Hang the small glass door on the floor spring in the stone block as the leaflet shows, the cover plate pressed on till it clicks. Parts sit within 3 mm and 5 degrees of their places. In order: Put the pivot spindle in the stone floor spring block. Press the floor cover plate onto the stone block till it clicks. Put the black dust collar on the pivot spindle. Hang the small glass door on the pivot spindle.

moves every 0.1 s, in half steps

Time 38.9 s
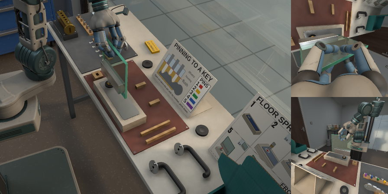C547 R482682476530582450469459414012t500485655i515500656m500516656r484500656e415619475

hold
hold
hold
R498494498
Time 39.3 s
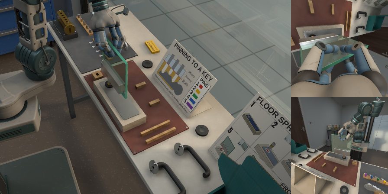C547 R482682476530582450469459414012t500485655i515500656m500516656r484500656e415619475

hold
Rt500524485r539500468
R496494501
hold
hold
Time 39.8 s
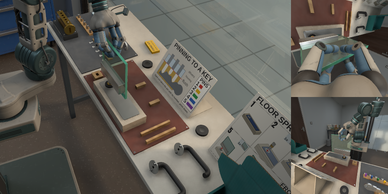C547 R482682476530582450469459414012t500485655i515500656m500516656r484500656e415619475

R498496500
R500500498500500502500e496500503
R499502496e495500505
R497502496500502502500e493500505
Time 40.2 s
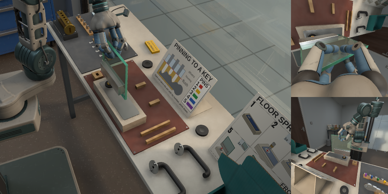C547 R482684475529582451469459414012t500485655i515500656m500516656r484500656e415619475

R498504498e493500505
R498506500e493500505
R498510500e493500504
R498514500e493500504
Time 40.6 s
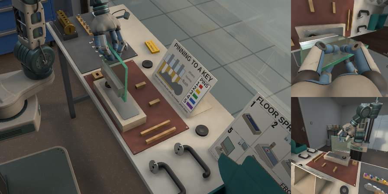C547 R482686475528582450469459414012t500485655i515500656m500516656r484500656e413619476

R498518500e492500502
R498518500
R500510498502500502500
R502500491507500503500
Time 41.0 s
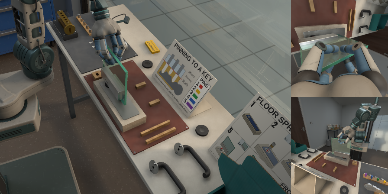C547 R483691475528582451469459414012t500485655i515500656m500516656r484500656e413619476

R506496489509500504500
R506494487509500504500
R504494491507498503500m499462470r540500467
hold
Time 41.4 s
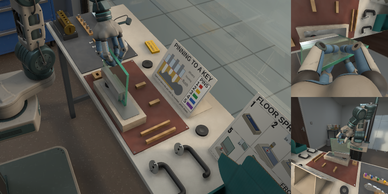C547 R484691473525586456471463412012t500485655i515500656m500516656r484500656e413619473

hold
hold
R501500494500502500500t500516491i473500482m499473483r528500481
Rt500504498i493500496m500493496r507500496
Rt500498500i502500500m500502500r498500500
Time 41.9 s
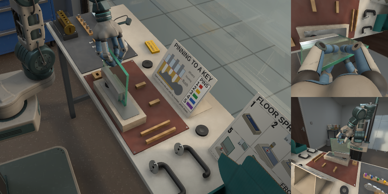C547 R484691473525586456470464412013t500484656i516500656m500516656r484500656e413619472

Rt500497500i503500500m500503500r497500500
R501500496t500494500i507500500m500507500r493500500
Rt500488501i513500501m500512501r488500500
Rt500487502i514500501m500514501r488500501
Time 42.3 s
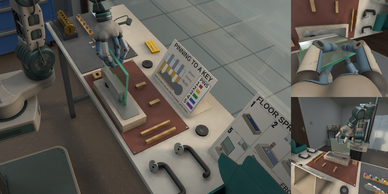C547 R484691472525586456470464412028t500477656i523500656m500523656r476500657e413619472

Rt500493501i508500501m500507501r493500501
Ri502500500r498500500
Rt500501500i499500500
R500492500504500499500
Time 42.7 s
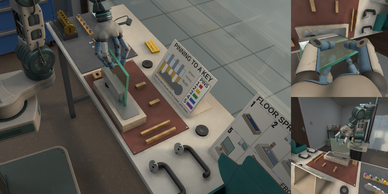C547 R484691472525586456470464412042t500469657i531500657m500530657r470500657e413619472

R500468498515498501500
R499444496527498501500
R496430493535498499500
R487432486536494497500
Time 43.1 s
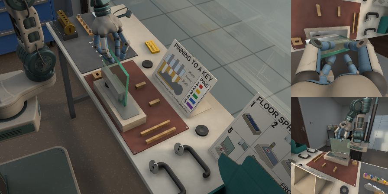C547 R483681472526592471471479407041t500470657i530500657m500530657r470500657e408619465

R465444476533488493500
R444458464531482490500
R433476458530480488500
R433490458528482488500
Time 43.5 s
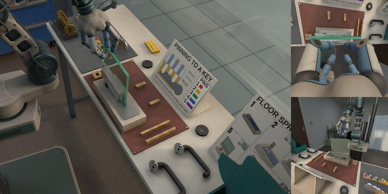C547 R474672466534594497482503402041t500470657i530500657m500530657r470500657e390626446

R442498463525484491500
R458500472517488495500
R479500486510494498500
R493500497
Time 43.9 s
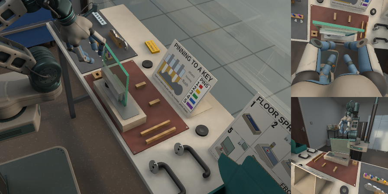C547 R465672461539591512492517402041t500470657i530500657m500530657r470500657e381639428

hold
hold
hold
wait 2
R500500502
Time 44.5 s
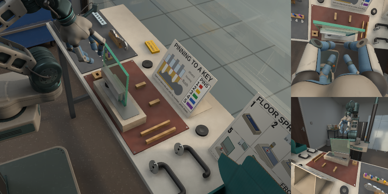C547 R464672461538592513491517402041t500470657i530500657m500530657r470500657e381638428

hold
hold
hold
hold
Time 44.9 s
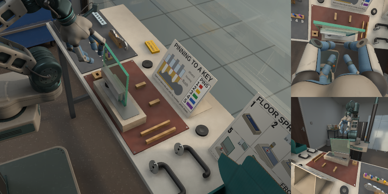C547 R464672461538592513491517402041t500470657i530500657m500530657r470500657e381638428

hold
hold
hold
hold
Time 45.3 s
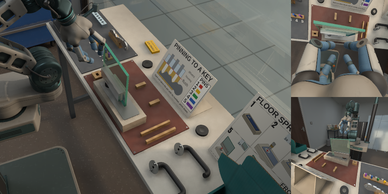C547 R464672461538592513491517402041t500470657i530500657m500530657r470500657e381638428

done
